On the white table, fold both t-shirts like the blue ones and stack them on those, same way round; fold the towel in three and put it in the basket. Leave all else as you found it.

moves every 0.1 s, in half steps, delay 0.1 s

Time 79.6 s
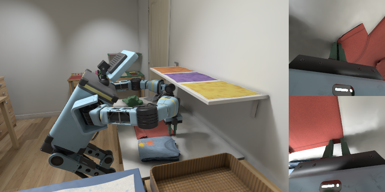C520 R543655486500600500599500517023e501591421 L552657568501600500409501459003e481600601

hold
R500500500498500499505
hold
R502502501
R503506500
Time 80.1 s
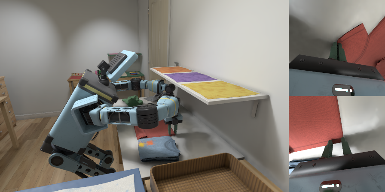C520 R543655486501600500599499517028e502591421 L552657568501600500409501459003e481600601

R503510500
hold
hold
hold
R497502500
R496504499
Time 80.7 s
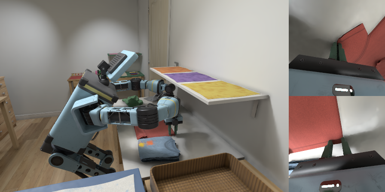C520 R543657486501600500599499517028e502592421 L552657568501600500409501459003e481600601

R496506499
R497508500
R500508500
hold
hold
hold
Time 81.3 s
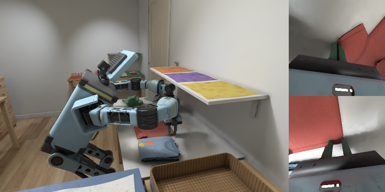C520 R543657486501600500599499517028e502592421 L552657568501600500409501459003e481600601

R500508500500500500495
R498506499
R496506499500500500494
hold
R497506500502500501495
R496506499
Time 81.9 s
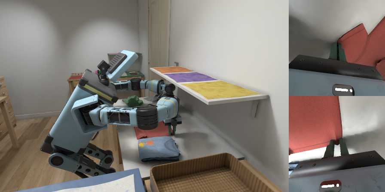C520 R542657486501600500599499517014e501592420 L551657568501600500409501459003e481600601

R497506498500500500496
R497506498
R498506499499500502497
R496506499
R496506499500500500500
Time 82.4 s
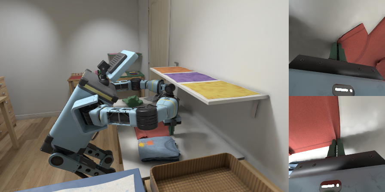C520 R541657486500600500599500516004e501592420 L551657568501600500409501459003e481600601

hold
R498506499
hold
hold
R498508499
hold
R498506499
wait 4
R498496499500500497500 L496492499502502494500
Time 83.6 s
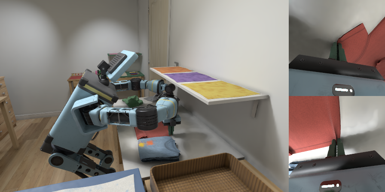C520 R540657486501600500599499516004e501592419 L551657568501600500409501459003e481600601

R496486499501500493500 L491478498504502485500
R494482498503500490500 L486472499503502482500
R493482499503498490500 L477474497504504485500
R494486498502500491500 L471480495504506488500
R493490499502500491500 L464482495501506488500
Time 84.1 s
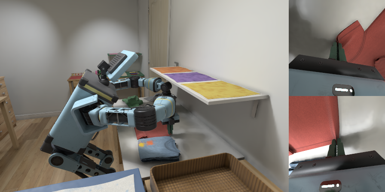C520 R539654485508600501598492517004e498591416 L547651568513599503409514462003e477595612

R493492499503500490500 L456484494501506488500
R490492500501500488500 L455484493503506490500e480478535
R490492497501500488500 L455482493502506491500
R490492497502500491500 L456480494502506494500
R491490498502500491500 L455478493502504494500
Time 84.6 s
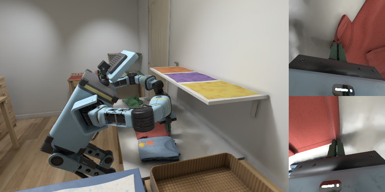C520 R537651485518598503597482517004e496590412 L536646566524597504409524467003e471591623

R490490500502500491500 L455476493502504497500
R488492499502500491500 L455476493502504497500
R487492497501500488500 L453478492502506497500
R487494497501500488500 L453484492502506497500e484482518
R488496499502500491500 L453490492502504497500e485484516
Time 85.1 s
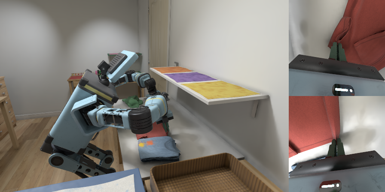C520 R534649484528596505595472516004e493590408 L523640564529596505408529472003e467586628

R487500497502500491500 L451496492501504498500e487488513
R487500497503500490500 L448498492500506503500
R487500497501500488500 L449500491501506506500
R485502496500500490500 L449500491502506504500
R485502496502500491500 L451500492502506504500
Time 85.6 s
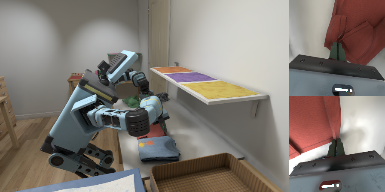C520 R530649484537593507591463516004e491590405 L509639561528596505407529477003e464584631

R485502496502500491500 L453502492502504504500
R485504496502500491500 L458506493501504506500
R487506497502500491500 L461510492499504507500
R486508499501500493500e495498496 L464518495499504507500e498498503
R487510497501500493500 L465524496499504507500e499502502
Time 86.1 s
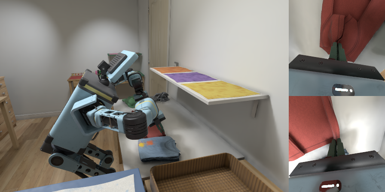C520 R526650483544589508588455515004e488591402 L497641559524597505405525482003e463584632

R488508499501500493500 L468526496499502507500
R488510499502500494500 L471526495501502506500
R493506499501500496500 L482516497500502503500
hold
L500500500499500502500
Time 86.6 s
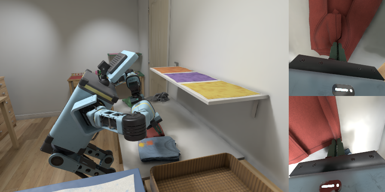C520 R523652483549587509585450515004e488593401 L490646558520598504404521484003e464586632

hold
hold
R498500499 L496506499
R494502498 L488512499
R493502499500500497500 L487514497
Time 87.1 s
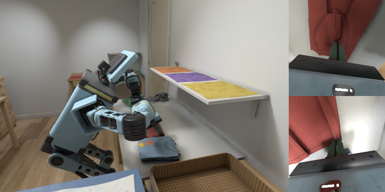C520 R523652482549587509585450515004e488593401 L490647558520598504403520484003e464587632

R494502501 L490512497498500499500
L491510498
R498500499501502498504 L493506499500498500505
hold
R500498500500500500511 L500502500500500500510
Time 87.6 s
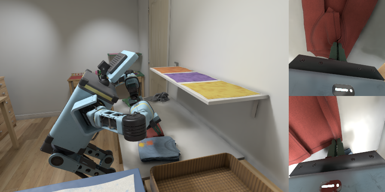C520 R522652482551586509585449514007e488593401 L487650558520598504404520483007e464588632

R504498501
R506496502500500500513 L500500500500500500510
R506494502
R507492501500500500513 L501498498500500500510
R510492500 L503498500
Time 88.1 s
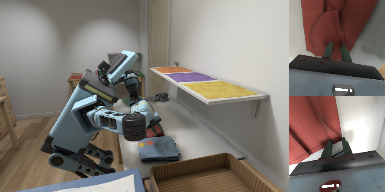C520 R523651483551586509585449514038e488593401 L487650558520598503404520483033e464588632

R510492500 L503498500
R507494501 L502498501
hold
L500500500
hold
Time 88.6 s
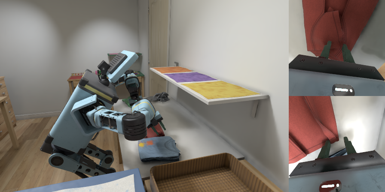C520 R525649483550586509585449514044e488592402 L488649558520598503404520483036e464588632

hold
R500498503498500509503 L500494500
R498496506495500519505 L498486499499500504500
R498496509496500525500 L500482500
R497498510496500525500 L500482500499500504500
R497500510495498526500e516482522 L500480497499500507500
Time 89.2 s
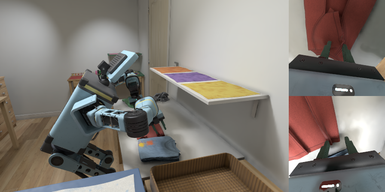C520 R524649484536593506592464515049e491590405 L487646557517598503403517483036e464586632

R497500510495498529500 L500478497499500507500
R496506512497500530500 L501476496498500506500
R493512515496500532500 L501476496498500506497
R493512515494500531500 L502474494499500507500
R491512511495500526493 L502474491499500507500
